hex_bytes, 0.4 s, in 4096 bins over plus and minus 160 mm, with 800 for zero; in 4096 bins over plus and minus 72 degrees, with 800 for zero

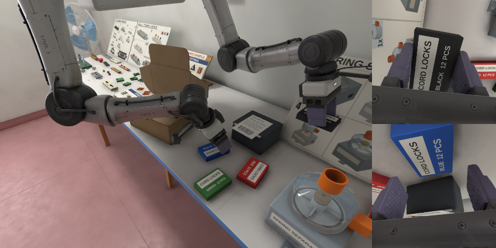R 78 393 468, 41 89 20, -44 0 90, 83. L 349 294 428, 20 95 -25, -77 0 -64, 54. Base. Camera 446, -3 58 82, 100 5 0

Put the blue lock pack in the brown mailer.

8A080293C8008008003108008008008008008008D9800800800
